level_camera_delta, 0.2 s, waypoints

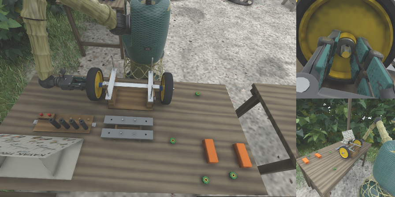R -311 656 548, 100 1 -1, -1 0 -100, 29. Base. Camera 768, 6 82 57, 100 -8 0

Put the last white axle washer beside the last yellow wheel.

R505500499500500500490 B500500500
